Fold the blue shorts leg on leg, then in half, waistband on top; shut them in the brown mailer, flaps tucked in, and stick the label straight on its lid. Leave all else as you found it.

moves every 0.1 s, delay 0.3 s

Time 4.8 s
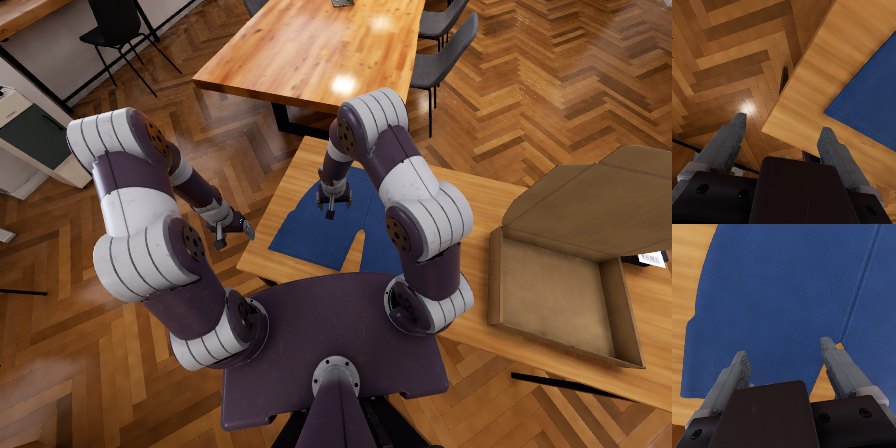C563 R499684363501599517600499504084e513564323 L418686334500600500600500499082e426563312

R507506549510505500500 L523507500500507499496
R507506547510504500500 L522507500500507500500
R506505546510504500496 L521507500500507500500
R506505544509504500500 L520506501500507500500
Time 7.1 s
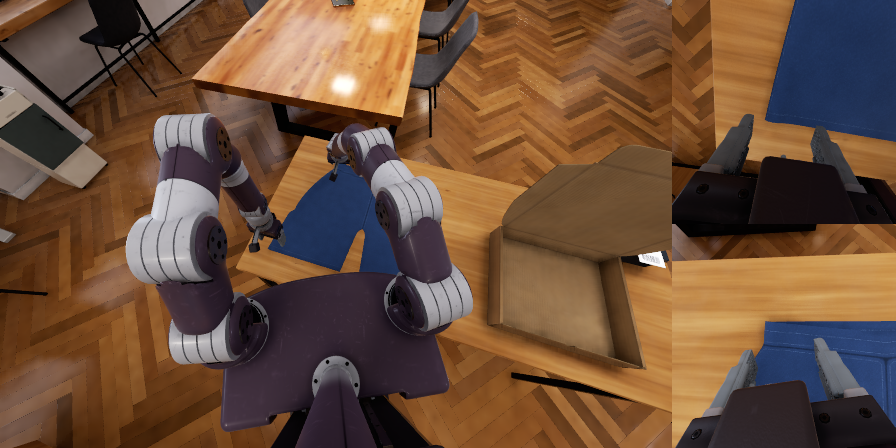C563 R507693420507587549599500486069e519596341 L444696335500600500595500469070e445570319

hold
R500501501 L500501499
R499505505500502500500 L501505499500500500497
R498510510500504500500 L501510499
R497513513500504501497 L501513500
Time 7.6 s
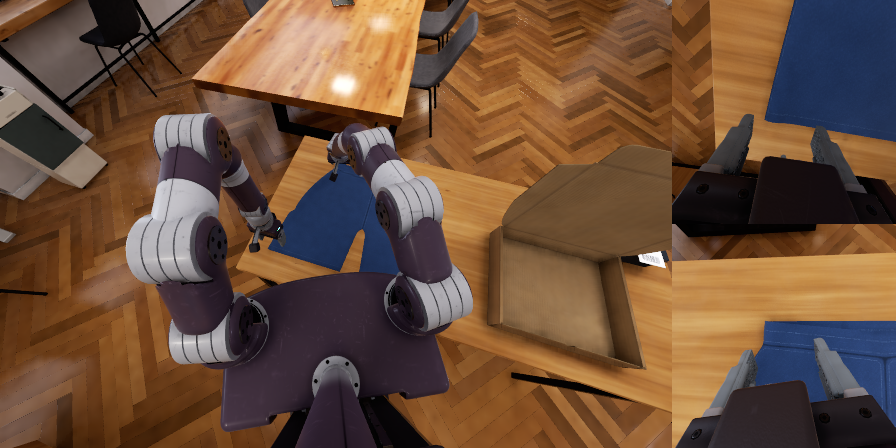C563 R508693420507587549599500486069e519597341 L444696335500600500595500469070e445570320

R497515514501504501500 L501515500
R498516514501505500500 L502516499
R499515510500504500500 L502515499
R499513507500502500500 L501513499500500500497
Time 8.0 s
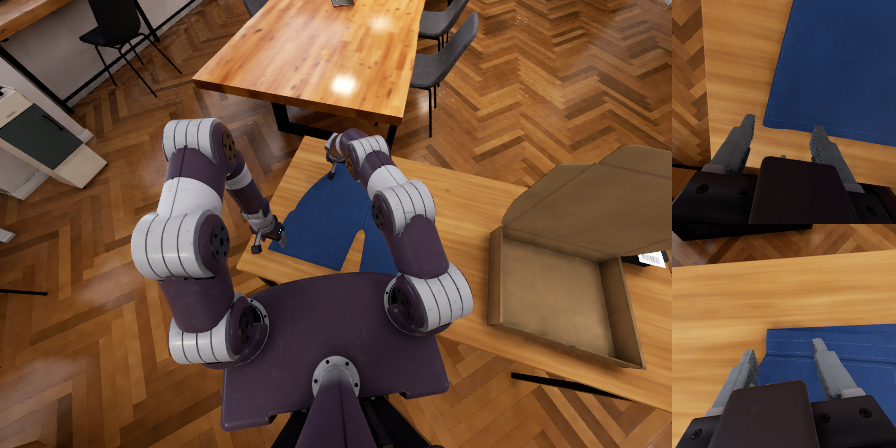C563 R507699425510587549598500480066e518607343 L444701334500600500595500469067e445575322

R500510504501501500500 L500510499
R500509501 L500508499
R500507501 L500506500
R500507500 L500506499
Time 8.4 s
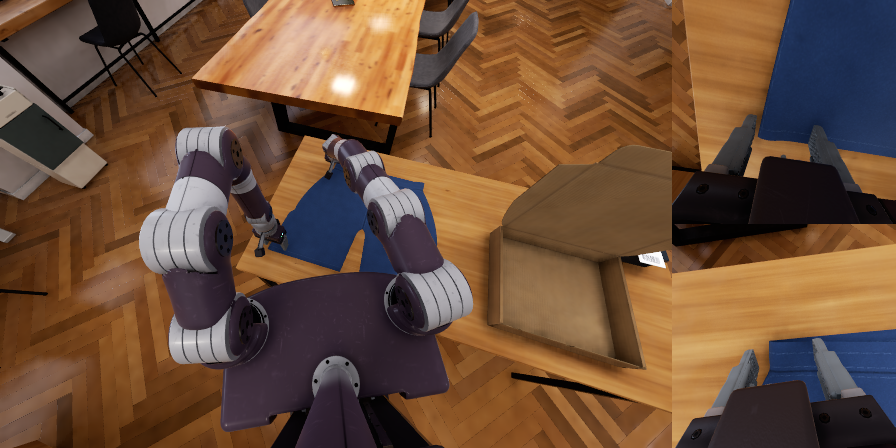C563 R506705429512587548597500476066e517619343 L445707334500600499595500469064e445581324

R501506499 L500506499
R501505499 L501505499
R501503500 L501505499
R500502500 L500506499
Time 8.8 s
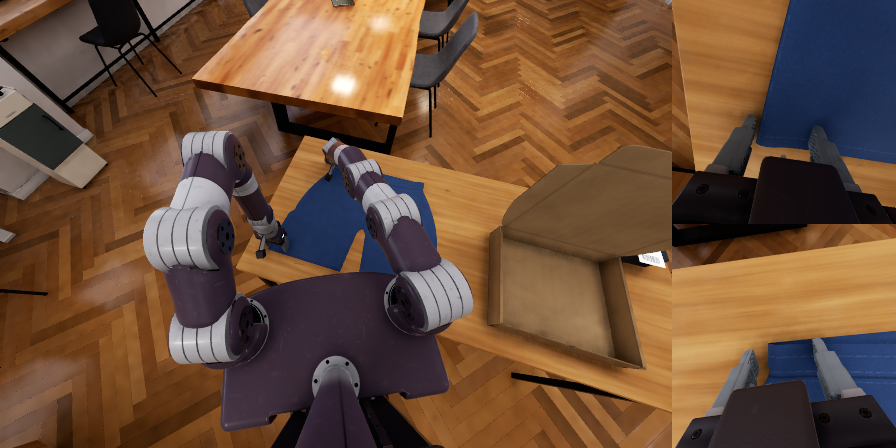C563 R506709429512587548597500476066e517624343 L444710335500600500595500469064e445583325

L500506499500500500500
R500501499 Le502508487
Le502508486
Le502508487
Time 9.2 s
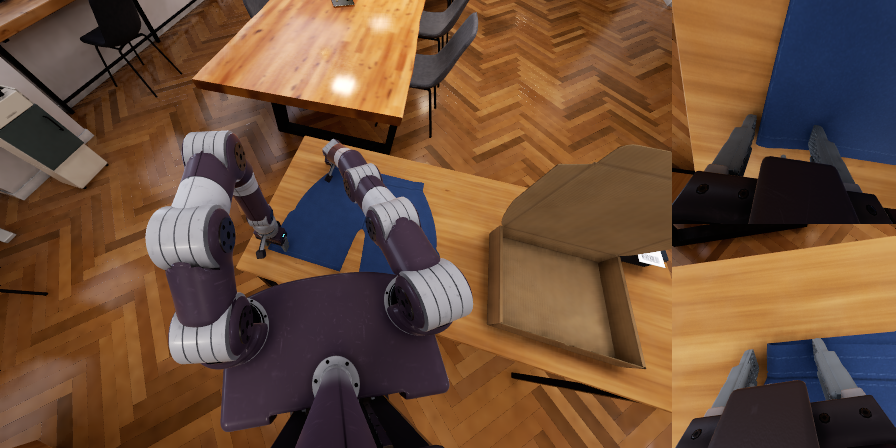C563 R506709430512586549597500476066e517627343 L444710335500600500595500469064e445584327

hold
hold
R502501499500500501491 L502504499500500500493
R504501498500500501483 L504502498500500500485
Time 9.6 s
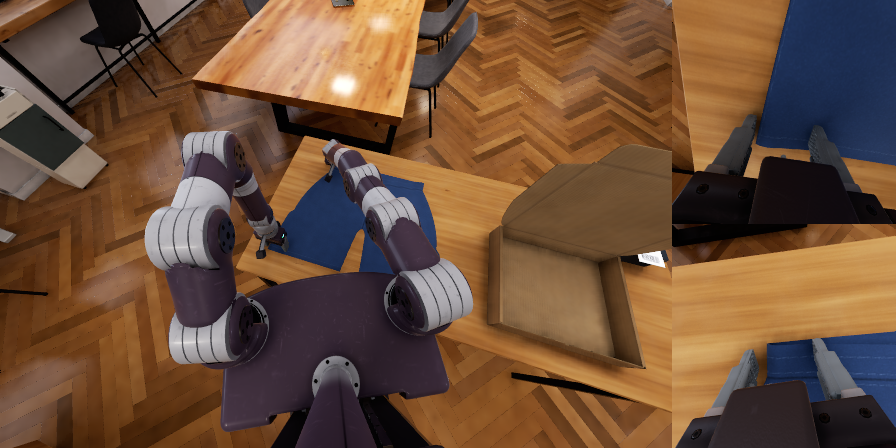C563 R506709430513586549597500476066e517627343 L444710335500600500595500469064e445584326

R505501498 L505501498
R505501498500500500490 L505501499500501500490
R506501497500500500490 L505502498500501500490e505503495
R506501497500500500491 L505502498500500500492e504503495
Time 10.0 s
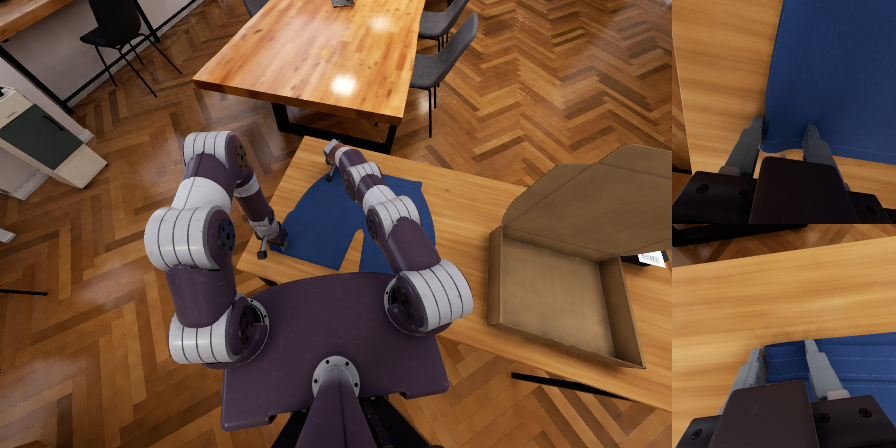C563 R507709430512586549597500476049e518625344 L446710334500600500595500470049e446583325

R507501497 L505501498e505503496
R507501497500500500493 L505501498500500500490e505503496
R507501497 L505502497
R506501497500500500491 L505502497500500500494
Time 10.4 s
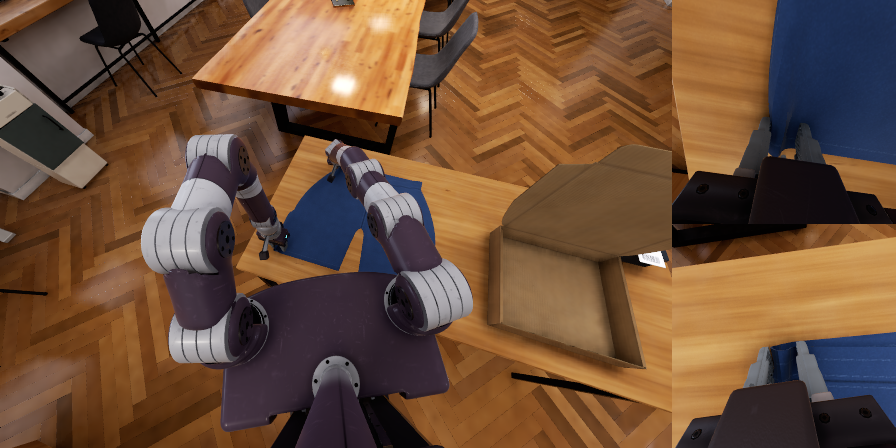C563 R509709429512586549597500476030e519623344 L447710334500600500595500469030e447584324

R506501497 L505502497
R506501498499500500493 L504502497499500500492
R506501498499500500493 L505502497499500500492
R507501497 L506502497
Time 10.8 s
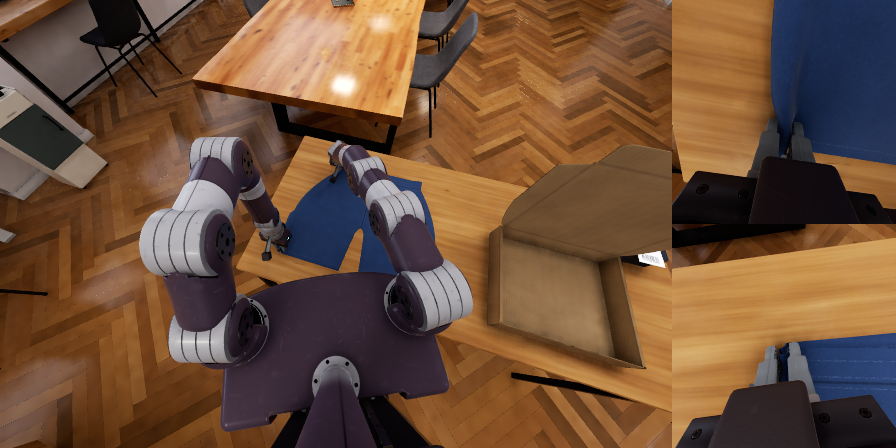C563 R511709429512586549597500476014e520621344 L449710334500600501595500469015e449584323

hold
hold
L501502497
hold
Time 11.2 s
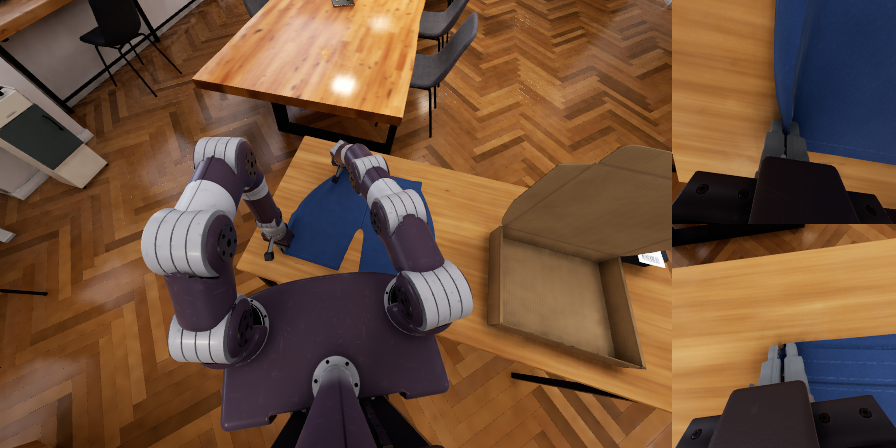C563 R513709428512587549597500476008e521620344 L451710333500600500595500469006e451584323

hold
R502500498 L502499497
R503499498 L502497497
R503496498 L503492497
R503493498 L505487497e504489493
R503491498 L506484497e504488489
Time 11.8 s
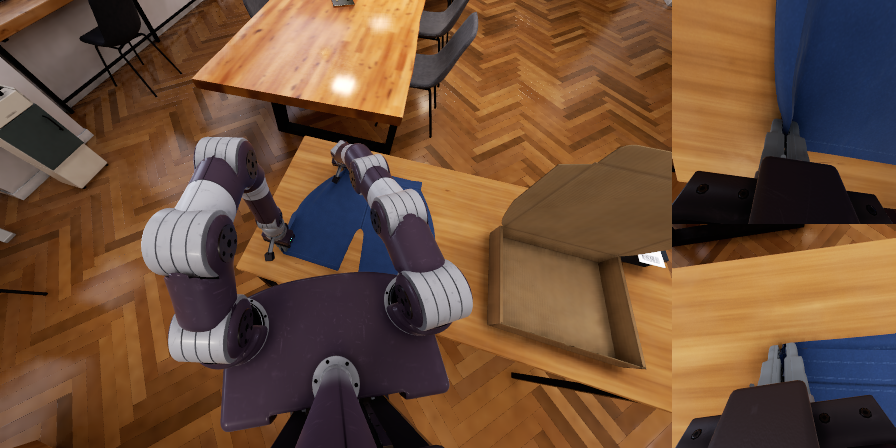C563 R513709428512587548597500476008e521619344 L452710332500600500595500469006e451583322

R503490498 L506483497e505487488
R503490498 L507482497
R503491498 L508482497
R503491498 L509481497
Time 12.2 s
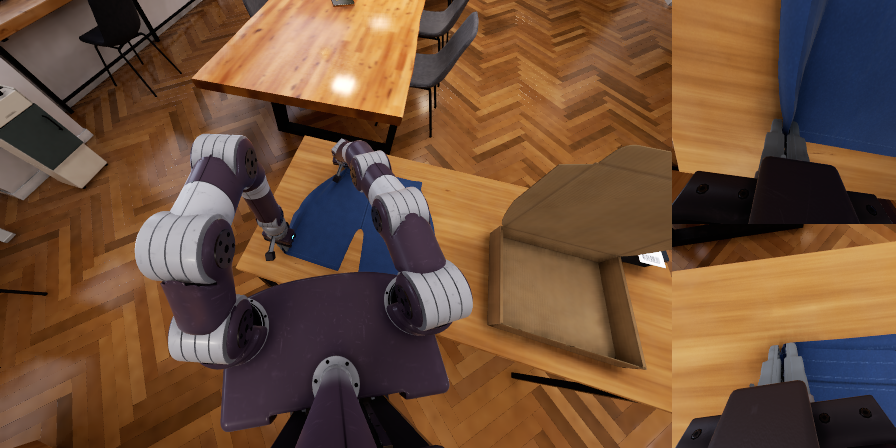C563 R514707428512587548597500476007e521615344 L454704331500600500595500469006e453577318

R503491497 L511480496
R504490497 L515477494
R505489497 L519474493
R505489497 L521472493
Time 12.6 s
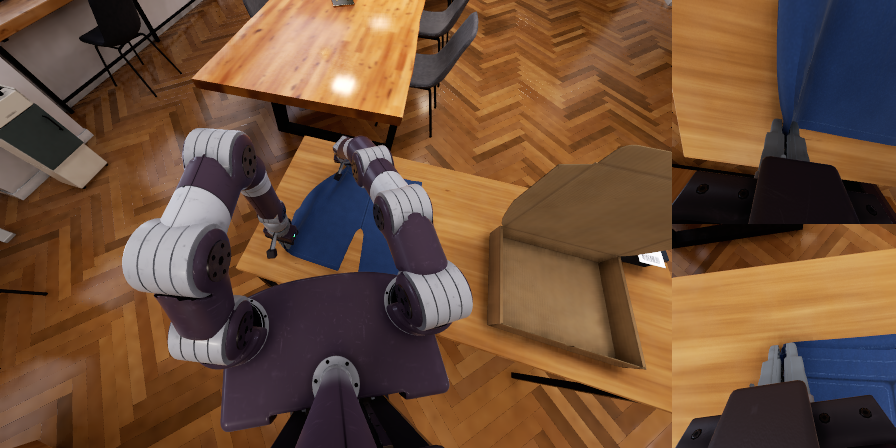C563 R516703427512587548597500476007e522611344 L457697330500600500595500469006e456570313

R505488497 L523472493500500500500
R505488498 L524472492
R506489497 L524472492
R505490497 L523473492
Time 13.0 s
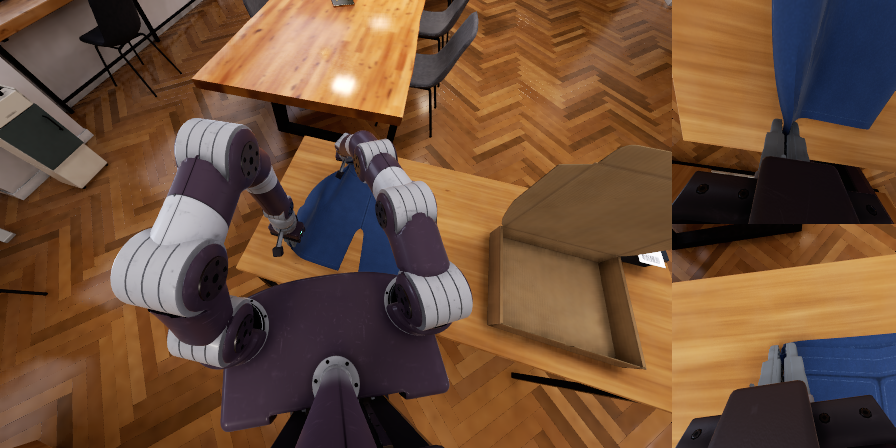C563 R517699426512587548597500476007e523605344 L465686328500600500595500469006e461561306

R504490497 L522474493
R504492497 L519479493
R503493498 L516482494
R502495498 L511487496
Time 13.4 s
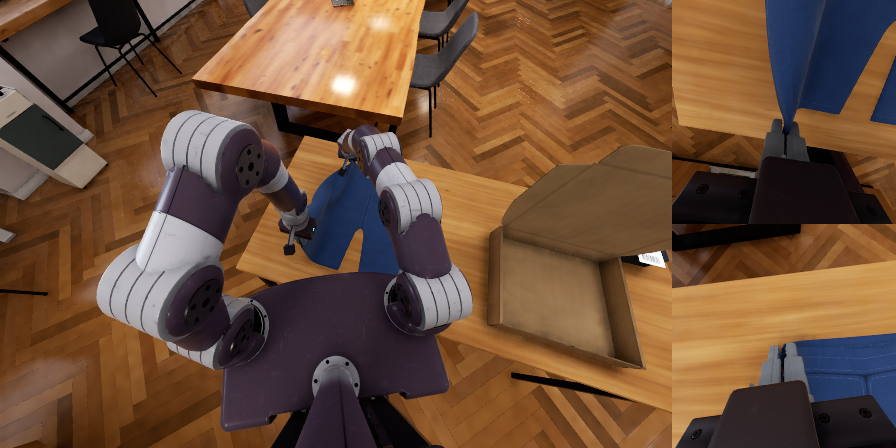C563 R519695426512587548597500476007e524601344 L475674325500600500595500469006e465552297

R501496499 L507491497500500500500
hold
L501498499
hold
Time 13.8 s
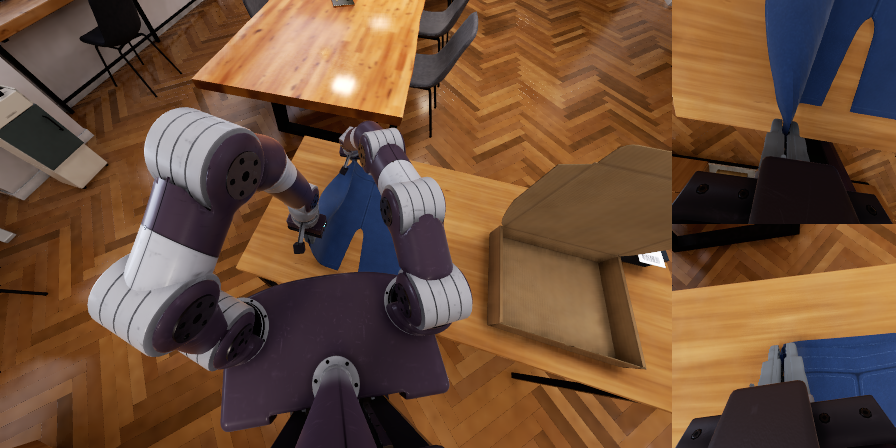C563 R520693425512587548597500476007e525599344 L481667323500600500595500469006e466549292

hold
hold
hold
hold
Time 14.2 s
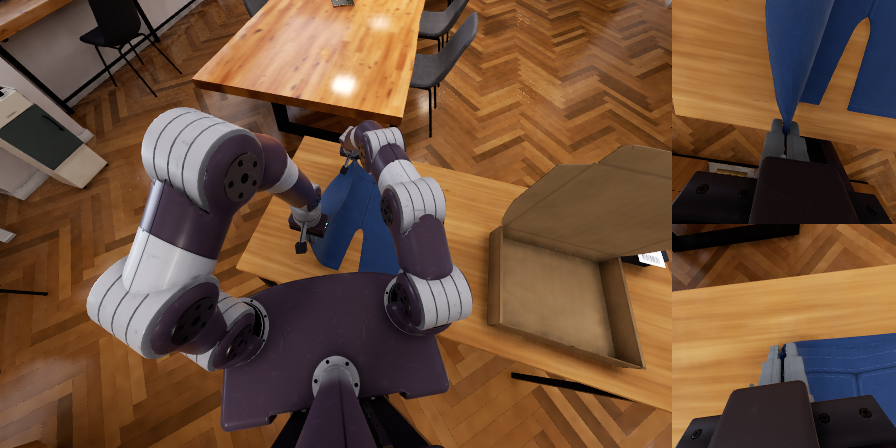C563 R521693425512587548597500476007e525599344 L482667323500600500595500469006e466549292

hold
hold
hold
hold
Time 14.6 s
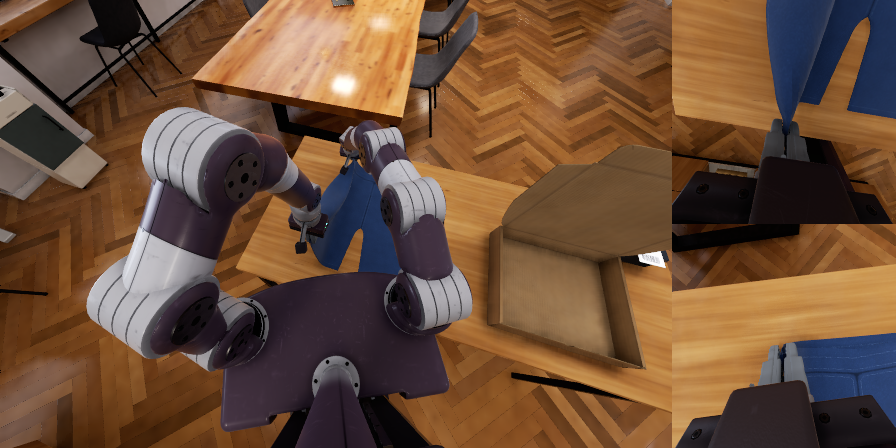C563 R521693425512587548597500476007e525599344 L482667323500600500595500469006e466549292

hold
hold
hold
hold
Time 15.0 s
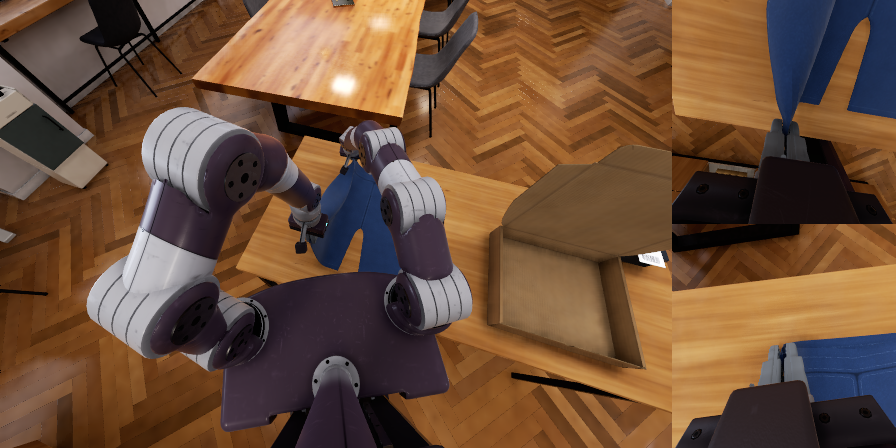C563 R521693425512587548597500476007e525599344 L482667323500600500595500469006e466549292

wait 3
B497495500
B491486500
R502498498 B484474500
B477464500
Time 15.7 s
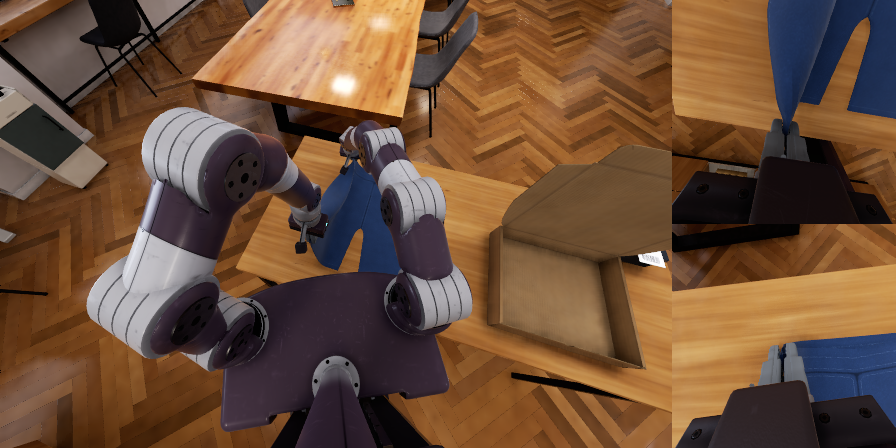C563 R521693425512587548597500476007e526599343 L482667323500600500595500469006e467549292

R505498497501500501500 B471455500
B468450501
R500499499 B467447501
B468448500
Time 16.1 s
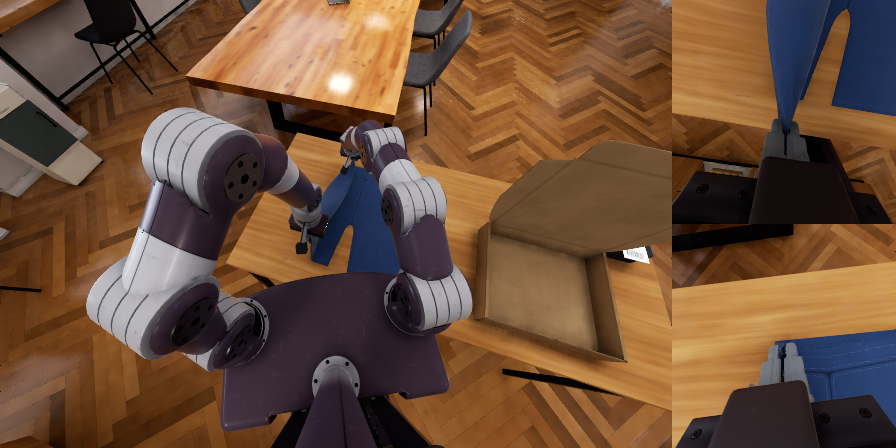C563 R521693425512587549597500476007e526598343 L483667322500600500595500469006e467549291

B469451500
B472457500
B477465500
B484476500
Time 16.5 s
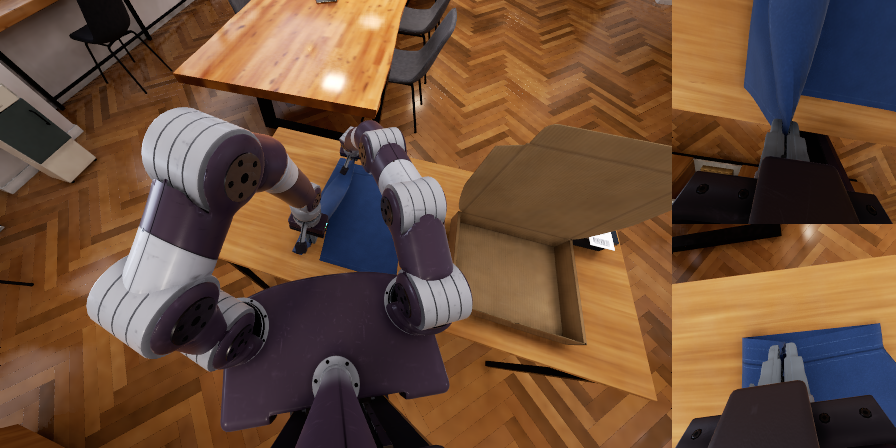C563 R520693425512587549597501476007e524599344 L482667323500600500595500469006e466549292

B492487500
hold
hold
hold
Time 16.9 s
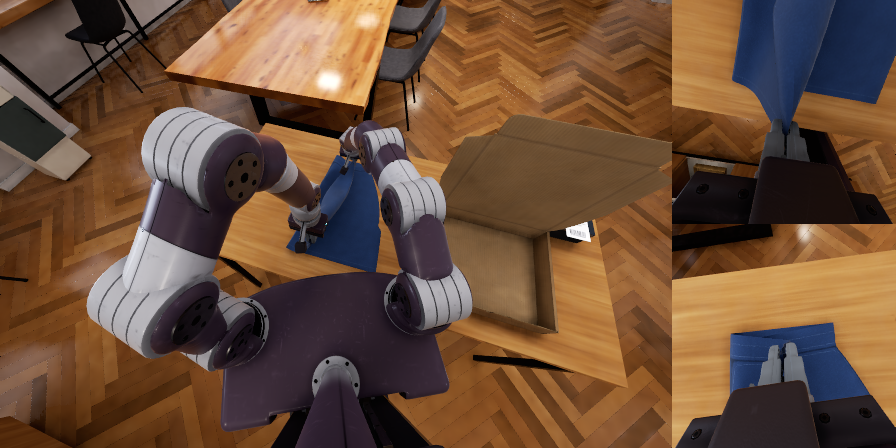C563 R519692426511587549597501476007e523599345 L481666323499600500595501469006e464549293

hold
hold
hold
hold
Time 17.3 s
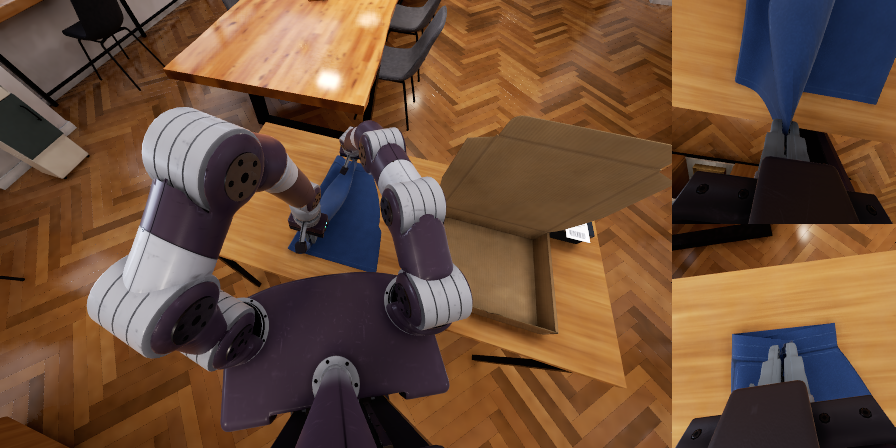C563 R521693425512587549597500476007e526599343 L482667323500600500595500469006e467549292

hold
hold
hold
hold
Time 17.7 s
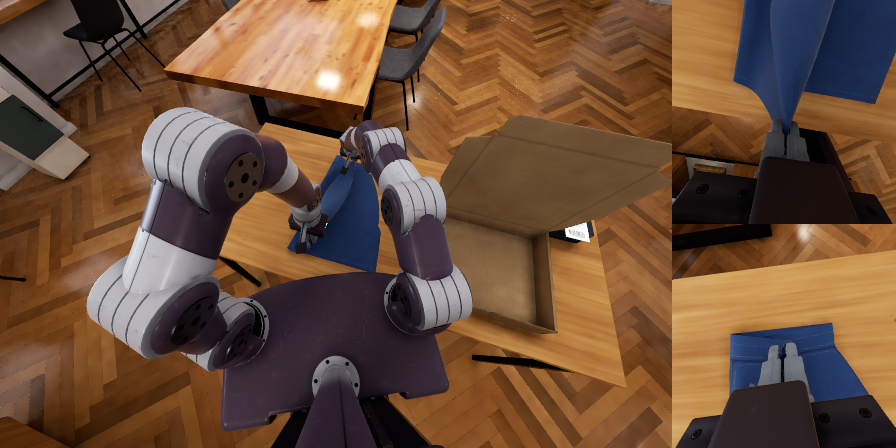C563 R521693425512587549597500476007e525599343 L482667323500600500595500469006e466549292

hold
hold
R500499500 L504499499
R501500501 L510500499
R502501502 L517500498
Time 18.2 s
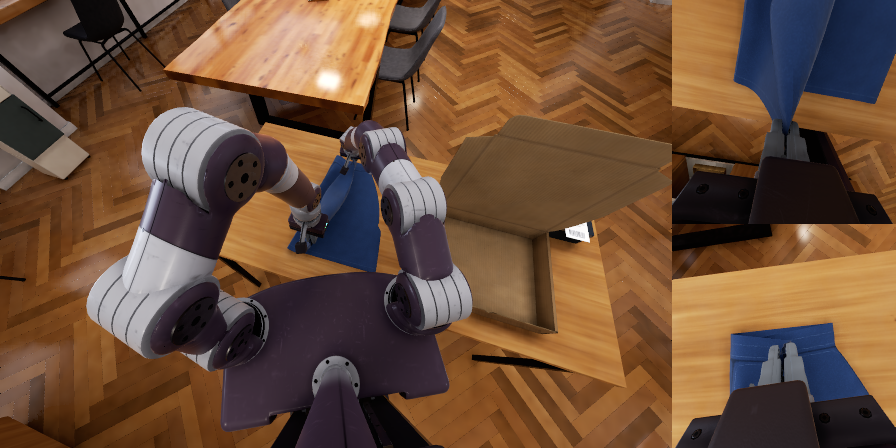C563 R521693425512587549597500476007e525598344 L482667323500600500595500469006e466549292

R502502502 L521500498
R502502503 L523500498
R502502503 L524500497
R502503503 L524503497
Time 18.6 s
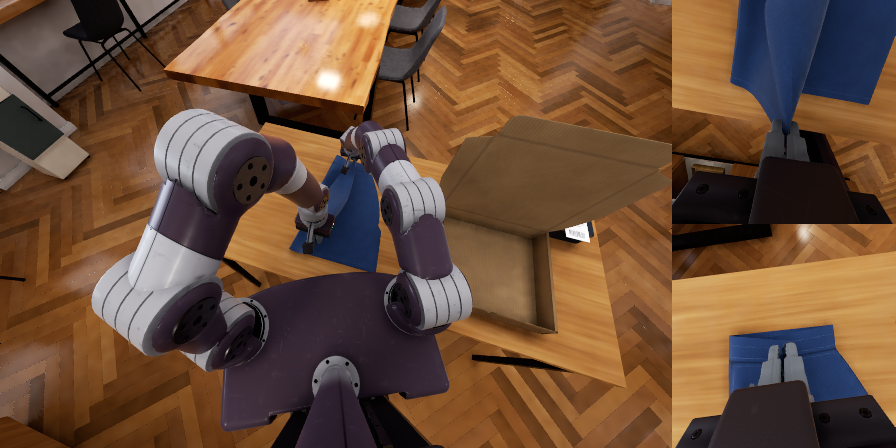C563 R521693426512587549597500476007e525600344 L488667323500600500595500469006e470550292

R502503503 L522507497
R503504503 L522512497
R503504503 L522517497
R503505502 L521520496
